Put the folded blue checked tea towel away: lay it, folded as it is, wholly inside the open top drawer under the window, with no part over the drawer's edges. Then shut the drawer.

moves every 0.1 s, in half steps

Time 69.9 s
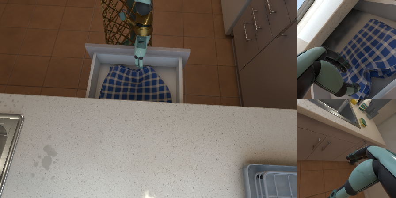C571 R386598388500600500426500433081t513490603i518589604m503590605e393547459 L494643343500600508506493600034t512484604i517437605m504437605e486546378

L579466504e531492515
L581480506e519506496
L572486506e508514483
L554488506e498514481
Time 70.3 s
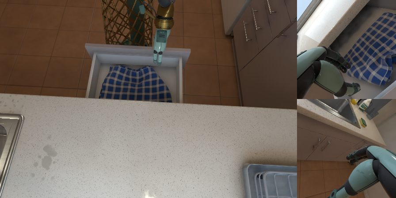C571 R387598388500600500426500433081t513490603i518589604m503590605e393547459 L513635343499600505506495600034t512484604i517437605m504437605e492546379

L534490506e496512483
L517494506e496508489
hold
hold
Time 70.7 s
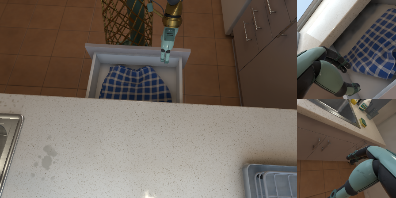C571 R386598388500600500426500433081t513490603i518589604m503590605e393547459 L518634343500600506506494600034t512484604i517437605m504437605e491547377

L502500502
hold
L498504500500498500500t500495500i500504500m500505500
L491512496498496500500e491510486
L482524490498490498500t500495500m500505500e478520472
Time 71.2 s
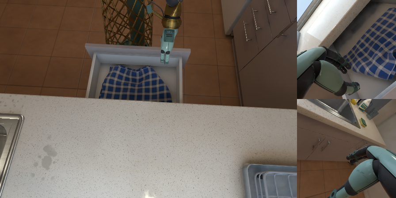C571 R387598388500600500426500433081t513490603i518589604m503590605e393547459 L517635342500600505504495600028t512481604i517440605m504441605e490548376

L471540481500484498500t500496500i500504500m500505500e473528465
L461556475500478500500t500496500m500505500e472538461
L453566471498474500500t500496500i500504500m500505500e463550457
L460566477498478500500t500496500i500504500m500505500e460556458
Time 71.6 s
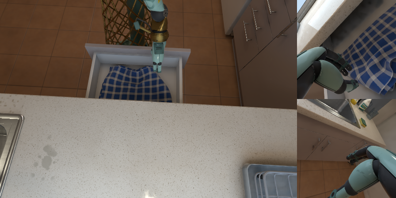C571 R386598388500600500426500433081t513490603i518589604m503590605e393547459 L509647337500600505488495599019t513476604i517444605m504446605e483556368

L474560486498486500500t500496500m500505500
L487554495498492502500t500496500i500504500m500505500
L496548499t500496500i500504500
L500542502t500496500i500504500
